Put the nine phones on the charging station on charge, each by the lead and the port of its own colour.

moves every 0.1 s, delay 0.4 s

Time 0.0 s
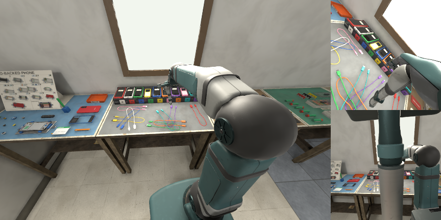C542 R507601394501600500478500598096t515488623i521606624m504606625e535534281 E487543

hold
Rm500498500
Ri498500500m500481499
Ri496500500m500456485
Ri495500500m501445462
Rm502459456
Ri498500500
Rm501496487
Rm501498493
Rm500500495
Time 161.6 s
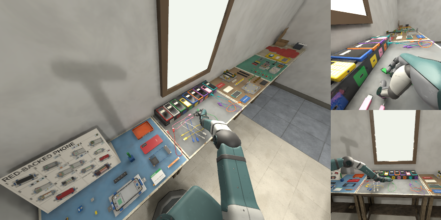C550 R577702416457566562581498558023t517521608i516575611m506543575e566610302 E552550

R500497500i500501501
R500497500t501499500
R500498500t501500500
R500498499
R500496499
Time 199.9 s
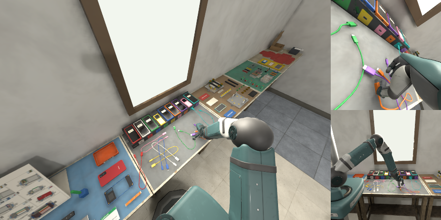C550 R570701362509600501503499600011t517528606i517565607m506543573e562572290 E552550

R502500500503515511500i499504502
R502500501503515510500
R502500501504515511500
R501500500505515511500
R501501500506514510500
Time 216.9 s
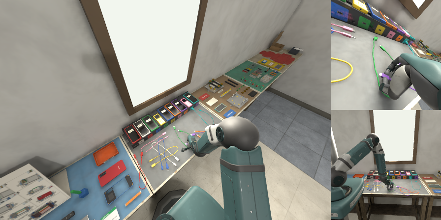C550 R546708339490599502513500599003t516534606i519557608m506545563e551570289 E552550

R500497499t501500500i500499501m500500505
R501493498499500500500t501502500m500499505
R502484500499501500500t500503500
R504472504
R507468508501504502500t500499500i500502500
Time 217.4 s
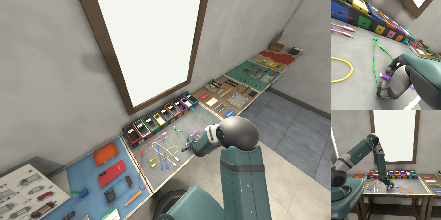C550 R546708339490599502513500599016t517524606i517567607m506544570e551570289 E552550

R511472512501509505500t500499500
R514481513502513508500
R515490513503515509500
R515496511503515509500
R514499511504515509500
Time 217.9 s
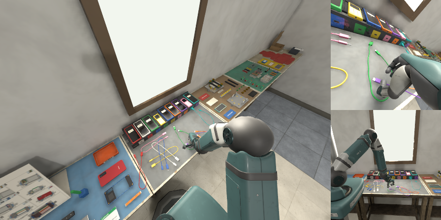C550 R549695342487599503520500598014t517526606i517567608m506543574e553561282 E552550

R515500511505515510500
R515500511505515510500
R516499512506515510500
R516499512507514509500
R516500512508513509500
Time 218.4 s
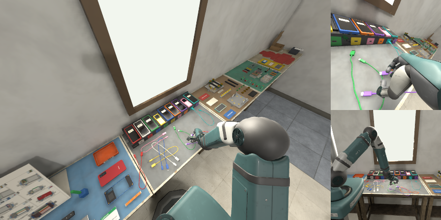C550 R555692348474596513543500590015t517526606i517568608m506543574e557561282 E552550

R517500513508513509500
R518500514509513509500
R519499514510513509500
R519499514511512509500
R519499515511512509500
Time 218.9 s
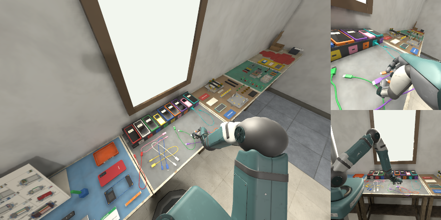C550 R563692356463586534567499574015t517526606i517568608m506543574e561565285 E552550

R516500511509509507500
R509500505
R503500501502501501500
hold
hold
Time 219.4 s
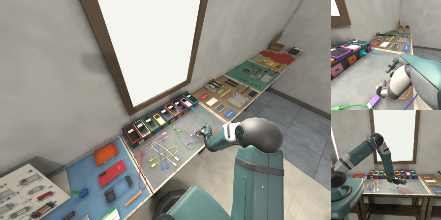C550 R572691364460572556581499559015t517526606i517568608m506543574e566572289 E552550

R497511488496497496500
R495523477492494493500
R495527476491494493500
R496526482493495495500
R497523490496497497500
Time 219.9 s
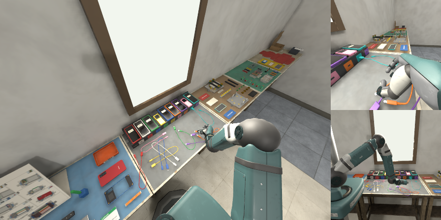C550 R573691364460571558581499558015t517526606i517568608m506543574e566573289 E552550

R499519496
R500514500
R500509500
R500504500
hold
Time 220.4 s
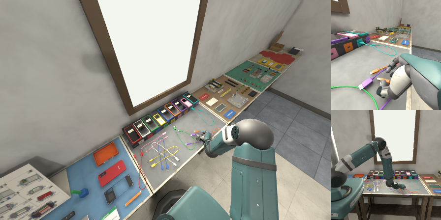C550 R571705355462581545576498565015t517526606i517568608m506543574e567579293 E552550

hold
R500502500t499505500i500495500
R500504500t500505500
R500506500i501495500
R500508500i501495500
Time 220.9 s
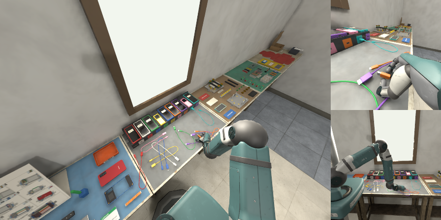C550 R571707355462581545576499565015t518526606i517568608m506543574e567581294 E552550

R499508499
Rt498502500i500495500
R499509499t498503500i500495500
Rt498504500
Rt498504501i500496501
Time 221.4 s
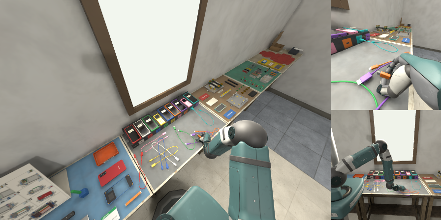C550 R571708355463580546576498565008t519530606i519563608m507543574e567582295 E552550

R498509499t498504501i499501501
Rt498504500
R498510499t498503500
Rt499506497i501492497m500500499
Rt500513493i503486493m500500497
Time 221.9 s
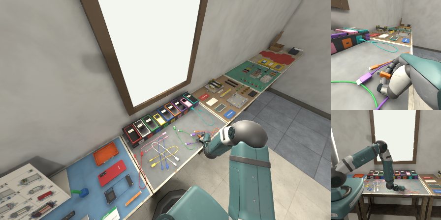C550 R571708356463580546576498565005t520532606i519560608m507543574e568582295 E552550

Rt500517490i503482490m500500497
Rt500515493i502486493m500500497
Rm500500497
R500507499499500500500t500515493i502485492m500500497
R500508498t500516491i503485492m500500497
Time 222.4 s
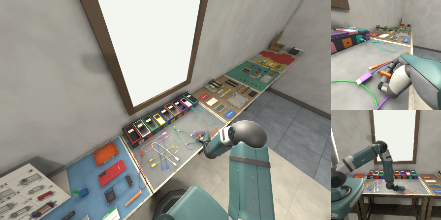C550 R571709355463581546576498565000t521536603i521557605m507544572e567582295 E552550

hold
Rm500500497
hold
R500500500500500500500t500516491m500500497
R500499499499500501500
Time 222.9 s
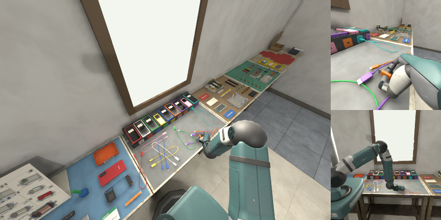C550 R571708356463581546575497566000t520537604i519556606m507544567e568582295 E552550

R500494501499501501500
R500483505500501502500t501514492i503487492m500501499
R502469512t500511494i502489494m500501499
R503458519501501502500t499506496i501493496m500501498
R504452524502502502500t499505497i501494497m500501499
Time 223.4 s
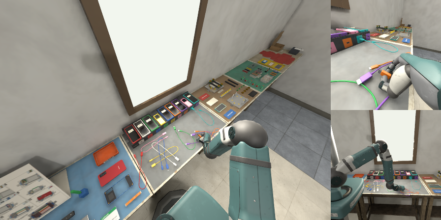C550 R571708355463581545576498565000t519538605i519556607m507544563e567580293 E552550

R504451525502502502500
R504451524502501502500m500500501
R504451523502501501500t501507497i502493497
R503450522502501501500
R503449521502501501500
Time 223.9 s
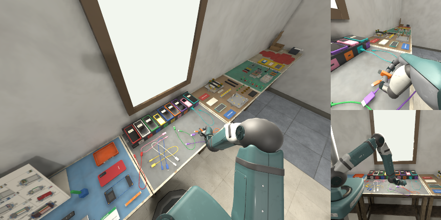C550 R572689364461579548577499563000t518537605i519556607m507545562e565566285 E552550

R503448520502501501500
R503448518502501501500
R503448516502501501500
R503447515502501501500
R503447513501501501500i500492496
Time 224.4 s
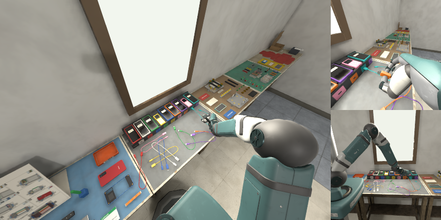C550 R574660376461576551579499562000t519537605i520556608m507545563e563554275 E552550

R502447512501501501500
R502446512
R502446512501501501500
R502446511
R502446511501500501500t502509495i501491494
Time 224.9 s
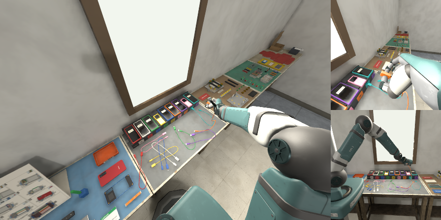C550 R576635383460574554580499560000t519537606i520556608m507545563e561546265 E552550

R502446511502500500500t502508496i501492495
R502446511502501501500t502510495i501490494
R502446511t501512494i501489493
R502447511t501510495i501490494
R501456509501500500500t502512494i502489493
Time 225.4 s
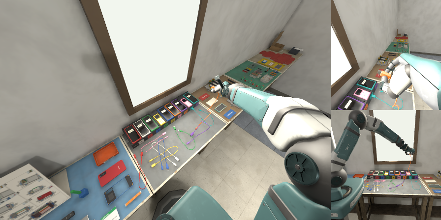C550 R577607390460573555580499560000t519537606i520555608m507545563e560542259 E552550

R501477505t501514493i501487491
R500493501t502515491i503486490
R500500500t502517490i504484489
hold
hold
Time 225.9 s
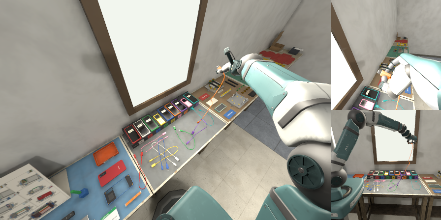C550 R578581395459571557581499559000t519537606i519555607m507545563e560543259 E552550

Rt502517490
hold
hold
hold
hold
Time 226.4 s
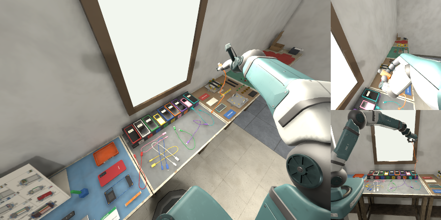C550 R578581395459571557581499559000t520538606i519555607m507545563e560542259 E552550

hold
hold
hold
hold
hold
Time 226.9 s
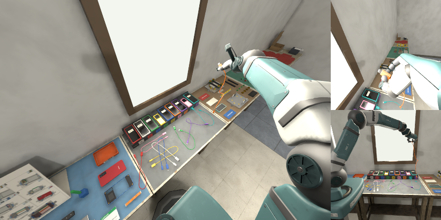C550 R578581395459571557581499559000t520538606i519555607m507545563e560542259 E552550

hold
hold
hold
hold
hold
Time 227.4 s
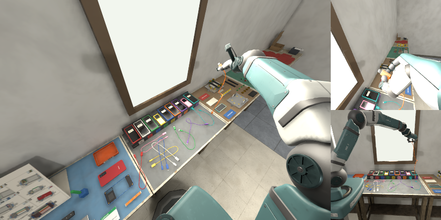C550 R578581395459571557581499559000t520538606i519555607m507545563e560542259 E552550

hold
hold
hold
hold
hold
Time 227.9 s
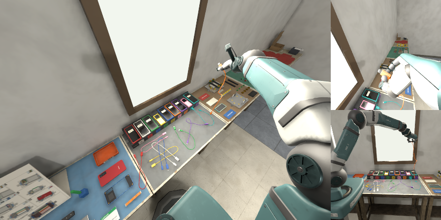C550 R578581395459571557581499559000t520538606i519555607m507545563e560542259 E552550

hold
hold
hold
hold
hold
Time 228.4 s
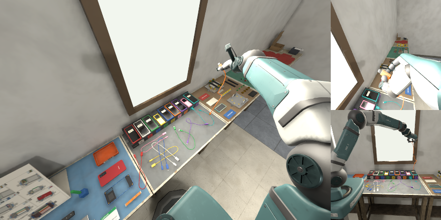C550 R578581395459571557581499559000t520538606i519555607m507545563e560542259 E552550

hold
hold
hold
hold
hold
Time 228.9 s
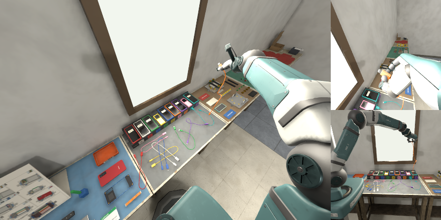C550 R578581395459571557581499559000t520538606i519555607m507545563e560542259 E552550

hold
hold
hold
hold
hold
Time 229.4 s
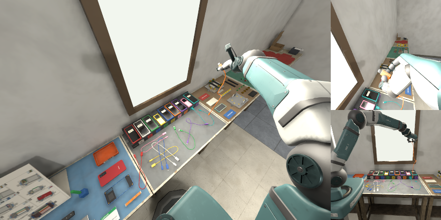C550 R578581395459571557581499559000t520538606i519555607m507545563e560542259 E552550

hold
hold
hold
B505500500
B518500501
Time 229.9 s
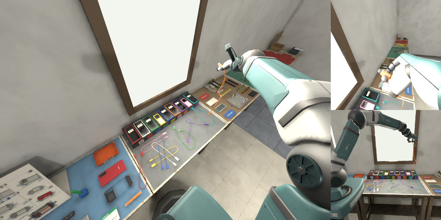C550 R578581395459571557581499559000t520538606i519555607m507545563e560542259 E552550

B532500501
B538500501
B531500501
Rt501513493i503487492m500500499 B516500501
Rt500508496i502491495m500500498
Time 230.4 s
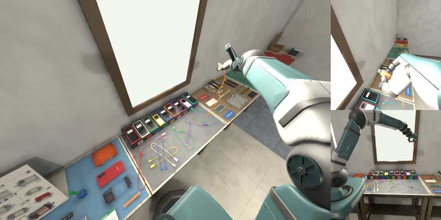C550 R578580395460571558581498559000t520538606i519555607m507545563e561542260 E552550

Rt500507497i501492496m500500499
hold
Ri502492495m500500501
hold
hold
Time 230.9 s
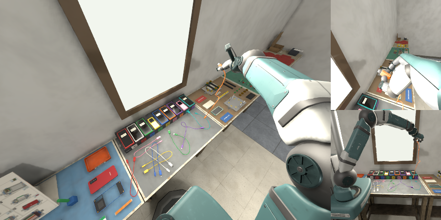C550 R578580395459571557581499559000t520537606i519555607m507545561e560542259 E552550

hold
hold
hold
R503504509
R506509519
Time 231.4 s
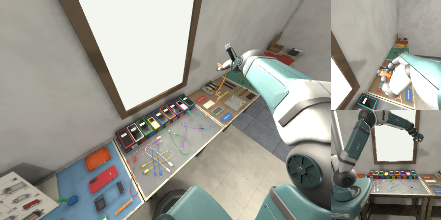C550 R578581395459571557581499559000t519537606i521555608m507545562e560542259 E552550

R508513526
R507513526
R507511524501501500500t501507497
R507511523
R508512524
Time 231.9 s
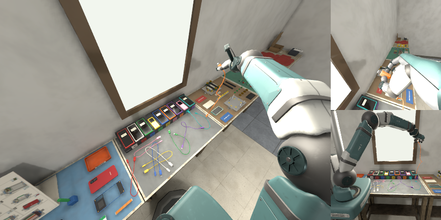C550 R580585403460572557581499559000t519537606i521555608m507545562e561547265 E552550

R508512524
R508511524
R507511524
R507516522
R507522517501501500500t502507497
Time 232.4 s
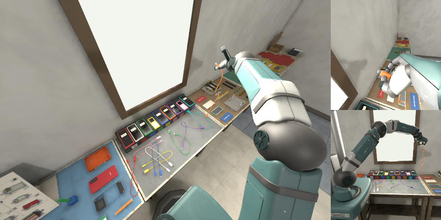C550 R583590414460571558581499558000t519537606i521555608m507545562e564558278 E552550

R510528503
R514530488501502500500
R522522475501504500500
R528514468500505500500
R531516466500506500500t501509496i500490494
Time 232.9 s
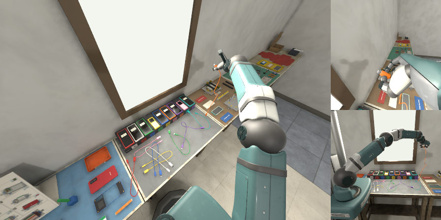C550 R588602422461571558582498557000t520537606i521555608m507545562e567570287 E552550

R530524467500506500500t501511495i500489493
R529534470499505500500t501512494i501488492
R527540472499505500500t502514493i502487491
R527543473499505500500t502515491i502485489
R525543472500505500500i503486491
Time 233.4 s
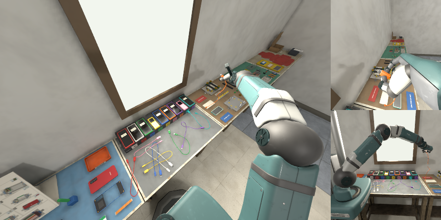C550 R602613407466570563587498549000t520537606i521555608m507545562e570558277 E552550

R518543470500504500500
R507543468500503500500t501514492
R490539466499500500500
R475533466499498500500
R463528471500496500500
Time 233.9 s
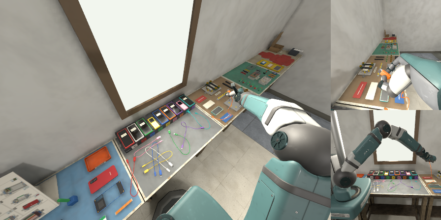C550 R613633394471570565590498543000t521538606i519555607m507545562e574556274 E552550

R457528476500495500500
R455528482499493500500t500511494i502489493
R454529484499493500500t500506497i501493496
R456532482500493500500
R459535480500494500500
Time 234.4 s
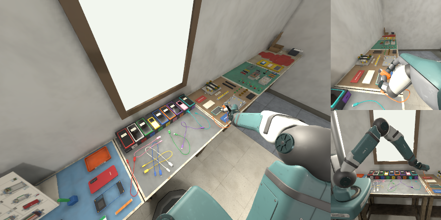C550 R600651378469570564589498546000t521538606i519555607m507545562e571553272 E552550

R462537478500494501500
R464538477500494501500
R466539476499494500500
R468539475499494500500
R472537474499495499500
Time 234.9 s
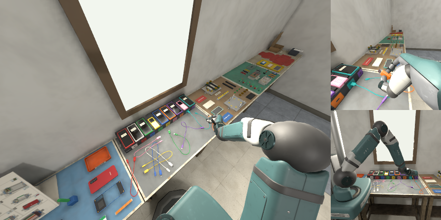C550 R578668368462571560583498556000t521537606i519555607m507545562e566557277 E552550

R478535474498495499500
R482534475497495498500
R485534477497495498500
R487529486497495498500
R489524495496496498500
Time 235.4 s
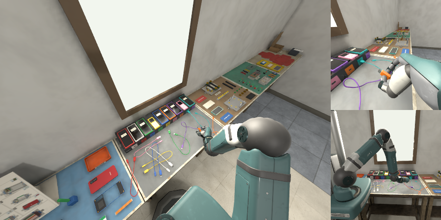C550 R562689353457573554577498564000t521537606i519555607m507545562e562567286 E552550

R491521502496496497500
R492519504497495497500
R495512503498497498500
R498504501
hold
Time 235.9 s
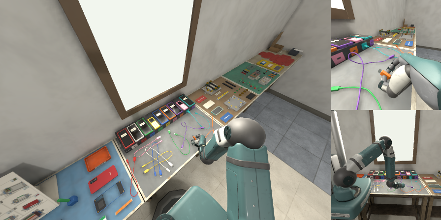C550 R557702348457577546572499570000t521537606i519555607m507545562e560577293 E552550

hold
hold
hold
hold
hold
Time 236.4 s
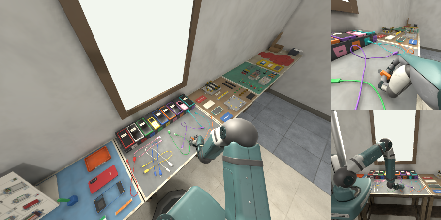C550 R555705349457579544570499571000t521537606i519555607m507545562e559579294 E552550

hold
hold
hold
R501500499507498497500t500508496i502492495m500500501
R501501499513496493500t500512494i503489493
